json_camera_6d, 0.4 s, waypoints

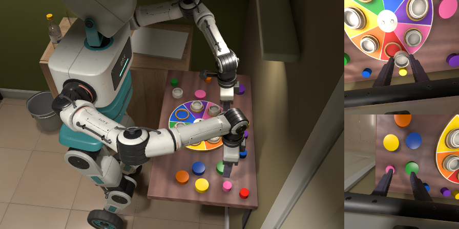R 189 183 1167, 2 64 77, 11 -77 63, 50. L 218 -9 1334, 13 64 76, 10 -77 63, 44. Base. Camera 1094, 0 -64 -77
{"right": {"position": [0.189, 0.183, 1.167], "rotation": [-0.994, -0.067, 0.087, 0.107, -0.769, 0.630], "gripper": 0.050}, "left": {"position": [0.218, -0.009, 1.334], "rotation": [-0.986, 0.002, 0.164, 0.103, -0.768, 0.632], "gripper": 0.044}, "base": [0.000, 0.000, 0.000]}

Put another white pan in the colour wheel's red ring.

{"right": {"position": [0.196, 0.224, 1.156], "rotation": [-0.994, -0.077, 0.075, 0.107, -0.762, 0.638], "gripper": 0.050}, "left": {"position": [0.201, 0.013, 1.327], "rotation": [-0.986, 0.003, 0.164, 0.104, -0.763, 0.638], "gripper": 0.036}, "base": [0.000, 0.000, 0.000]}
